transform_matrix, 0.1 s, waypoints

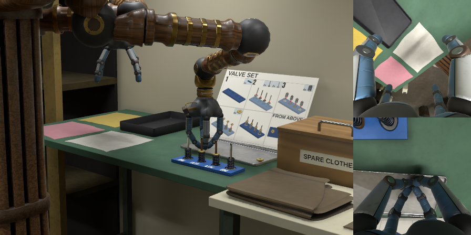R 648 -188 867, 0 0 -100, 71 70 0, 10, tips 0 -15 176, 16 0 176, 0 15 176, -14 0 176. L 586 199 1094, 0 0 -100, 0 -100 0, 195, tips 0 110 179, 110 0 179, 0 -110 179, -110 0 179. Base. Camera -951 -1441 1377, 74 64 -20, 66 -75 0
right matrix: -0.703 0.711 -0.003 0.648 0.711 0.703 -0.004 -0.188 0.000 -0.005 -1.000 0.867; gripper: 0.010; thumb: 0.000 -0.015 0.176; index: 0.016 0.000 0.176; middle: 0.000 0.015 0.176; ring: -0.014 0.000 0.176
left matrix: 1.000 -0.005 0.000 0.586 -0.005 -1.000 -0.003 0.199 0.000 0.003 -1.000 1.094; gripper: 0.195; thumb: 0.000 0.110 0.179; index: 0.110 0.000 0.179; middle: 0.000 -0.110 0.179; ring: -0.110 0.000 0.179
base: 0.000 0.000 0.000

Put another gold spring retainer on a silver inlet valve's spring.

right matrix: -0.709 0.705 -0.002 0.648 0.705 0.709 -0.005 -0.189 -0.001 -0.005 -1.000 0.884; gripper: 0.006; thumb: 0.000 -0.014 0.176; index: 0.012 0.000 0.174; middle: 0.000 0.012 0.175; ring: -0.011 0.000 0.175
left matrix: 1.000 0.000 -0.001 0.587 0.000 -1.000 0.001 0.199 -0.001 -0.001 -1.000 1.094
base: -0.001 0.000 -0.001
